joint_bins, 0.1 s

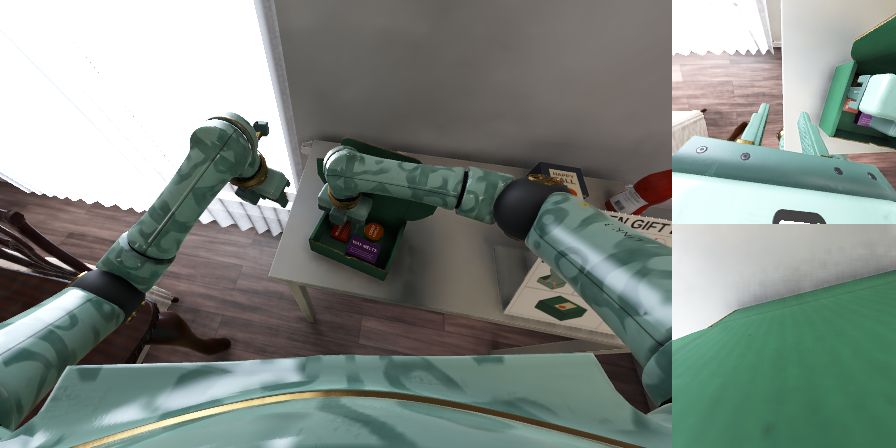R joints 67 13 -86 81 89 -100 126, 469 -29 22, 2 -2 -100, -44 -90 1, 43. L joints 40 21 -38 111 82 -134 70, 486 130 121, 24 -10 -97, -44 -90 -2, 41. Torso joints 295. Base. Camera 150 -1 584, 50 -1 -87, -2 -100 0

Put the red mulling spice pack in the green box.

128 128 128 128 129 128 128 125 128 128 128 128 128 128 128 95 128 128 128 128
